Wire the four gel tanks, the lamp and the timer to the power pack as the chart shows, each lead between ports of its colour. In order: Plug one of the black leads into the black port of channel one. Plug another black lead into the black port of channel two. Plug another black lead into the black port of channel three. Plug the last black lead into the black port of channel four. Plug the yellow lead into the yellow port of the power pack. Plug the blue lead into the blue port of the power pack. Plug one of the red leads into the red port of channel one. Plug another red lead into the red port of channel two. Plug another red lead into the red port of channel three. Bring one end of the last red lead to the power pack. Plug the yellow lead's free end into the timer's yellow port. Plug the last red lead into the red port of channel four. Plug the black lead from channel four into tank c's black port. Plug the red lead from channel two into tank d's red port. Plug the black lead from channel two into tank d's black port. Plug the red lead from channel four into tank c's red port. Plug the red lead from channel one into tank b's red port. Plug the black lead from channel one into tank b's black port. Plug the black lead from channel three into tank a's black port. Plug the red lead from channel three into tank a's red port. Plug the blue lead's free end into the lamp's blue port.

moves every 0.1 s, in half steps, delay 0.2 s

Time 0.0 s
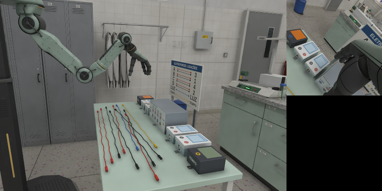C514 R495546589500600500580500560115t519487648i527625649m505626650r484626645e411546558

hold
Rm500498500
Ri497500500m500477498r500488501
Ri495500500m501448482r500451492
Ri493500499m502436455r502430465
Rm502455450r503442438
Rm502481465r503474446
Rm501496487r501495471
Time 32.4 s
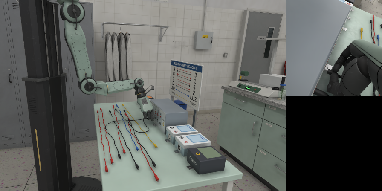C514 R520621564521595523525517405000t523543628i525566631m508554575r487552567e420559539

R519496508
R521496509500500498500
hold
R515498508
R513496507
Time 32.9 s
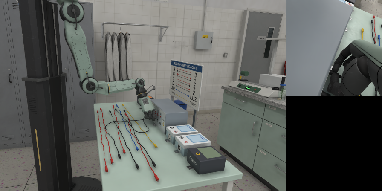C514 R522621565522595523525517405000t521543628i526566631m508554575r487552567e422559540

hold
R515498508
hold
R509498506t503515492i502485490
R505498503
R503498503
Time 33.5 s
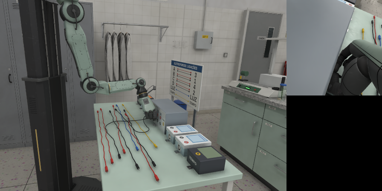C514 R522621565522595523525517405000t521543628i526566631m508554575r487552567e423559540

hold
hold
R501498502t502508496i501492495
Rt499500500i500499500
Rt500499500i500501500
R500496500
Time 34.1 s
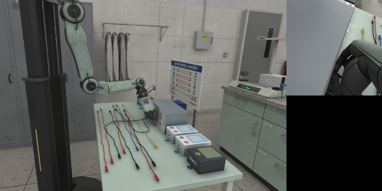C514 R522621565522595523525517405000t520543628i525567631m508554575r487552567e422559539

R495482497t500499500i500501500
R488462489t500498500
R479442477500504500500t500495500i500505499m500500501r500499501
R472430463498508500500t501493501i499508499m500499506r500498506
R472424442499518498500t501495500m500497509
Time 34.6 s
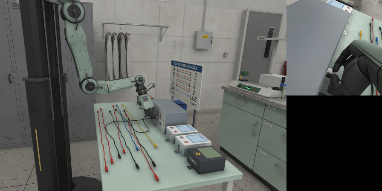C514 R520613562522595523524517404003t520540628i525569631m508554575r487552567e419559538

R477426421499528498500t501499500m500498509r500499506
R481442403497536497500t501501500m500500507r500499506
R484456394495542497500m500501505r500499506
R485472388494546499500r500499504
R484484383494548499500r500499502
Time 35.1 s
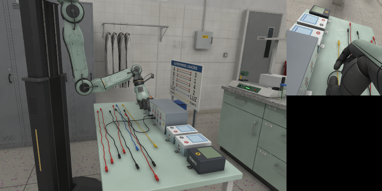C514 R514595539531594514497515401009t522536629i524576631m508552588r487549577e415560534

R484492383494548499500m500500501
R485496381492548500500
R485500381491550502500
R486502384491550502500
R484506383491550502500
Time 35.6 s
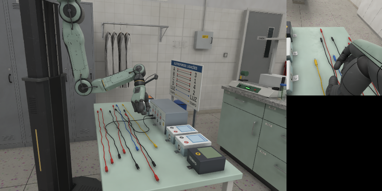C514 R509592506533594495454511412009t522536629i524576631m508552589r487548579e418560532

R484510383489550502500
R482520385489548504500
R481532389491546504500
R478552398493542504500
R478570411493536504500
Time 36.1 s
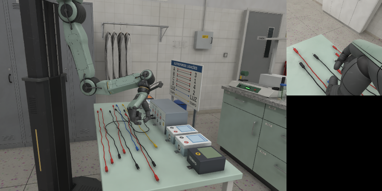C514 R504597473524594475420505441009t522536629i524576631m508552589r487548579e430557526

R476578425495530503500
R477578439497524503500
R480568454498518501500
R483554465498514500500
R490530481
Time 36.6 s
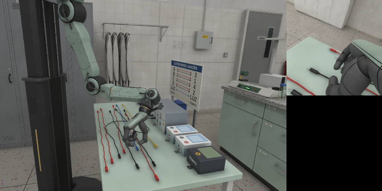C514 R498617453513593467407500464009t522536629i524576631m508552589r487548579e438554518

hold
hold
R505508487
R511518472
R515524462
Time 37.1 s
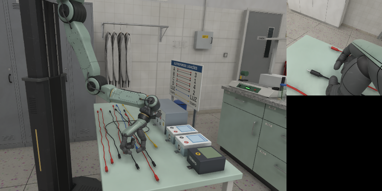C514 R497621450512593466406500467009t522536629i524576631m508552589r487548579e440553516

R513526462
R509524469
R505522479
R505520489500498500500
R501516494
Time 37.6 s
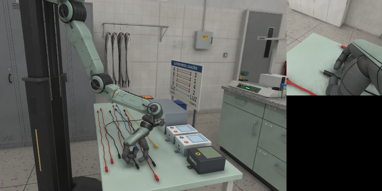C514 R500628441512593466406500467009t522536629i524576631m508552589r487548579e448549510

R500510498500500500500
hold
hold
Rt500500501i500498500
Rt500504500i500495500
hold
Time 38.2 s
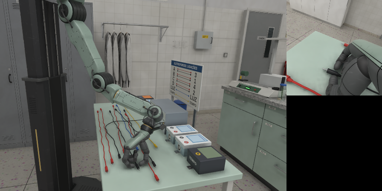C514 R500630440512593466406500466008t522537628i524576631m508552589r487548579e449548509

Ri501495500
Ri501495500
Ri501495500
Rt499502500i500495500
Rt499500500i500499499
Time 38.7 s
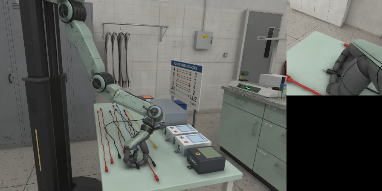C514 R500631440512593466406500466001t523541628i525568631m508552589r487548579e449548509

Rt500502499i500498498m500500497r500500497
R500502500m500499496r500500496
Rt500504499i500497499
Rm500500496r500500497
Rm500500496r500500497
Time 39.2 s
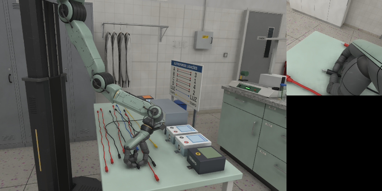C514 R500631440512593466406500466000t522541628i525567630m508552586r487548576e449548509

Ri500496498m500500496r500500497
Rm500500496r500501497
R500498500t501505499i501495498
R500484500t501510496i502491495m500501498r500502498
R502466500t501511495i502490495m500501498r500501498
